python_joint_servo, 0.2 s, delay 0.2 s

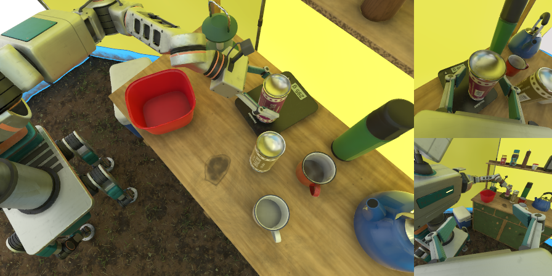R joints 77 27 -20 100 -90 114 -87, 467 -99 383, -37 88 -29, 84 45 29, 144. L joints 141 116 -115 111 -153 71 19, 491 805 140, 65 50 -57, 60 -80 0, 90. Torso joints 190. Camera 637 492 741, -29 17 -94, 66 75 -7
right.servo_j([1.335, 0.469, -0.346, 1.743, -1.576, 1.997, -1.511])
right.gripper.move(0.144)
left.servo_j([2.467, 2.031, -2.011, 1.939, -2.674, 1.231, 0.332])
left.gripper.move(0.090)
torso.move(0.190)

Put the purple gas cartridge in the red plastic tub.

left.servo_j([2.410, 1.926, -1.931, 1.841, -2.549, 1.402, 0.208])
